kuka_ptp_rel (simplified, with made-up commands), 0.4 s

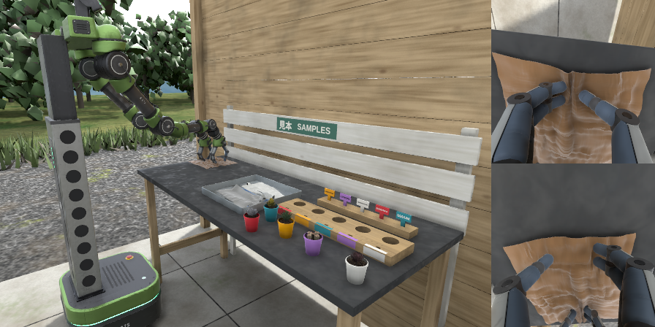R joints -16 34 57 -13 -52 -160, 714 -65 843, 0 0 -100, -100 -1 0, 59, tips 0 -38 145, 12 38 147, -12 38 147. L joints -11 33 53 -10 -48 -164, 713 115 815, -2 0 -100, 100 2 -2, 18, tips 0 17 143, 12 -18 144, -12 -18 144. Torso joints 654. Base. Camera -305 -1740 1320, 57 78 -25, 81 -59 -1

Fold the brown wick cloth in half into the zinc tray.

R: GRIP(60.0)
L: PTP_REL {A1 -0.07, A2 -0.04, A3 -0.28, A4 -0.10, A5 0.30, A6 0.16}
L: GRIP(0.7)
L: SET_thumb({thumb_x 0.0, thumb_y 3.4, thumb_z 4.4})
L: SET_index({index_x 0.0, index_y -0.8, index_z 2.5})
L: SET_middle({middle_x 0.0, middle_y 0.7, middle_z 2.3})
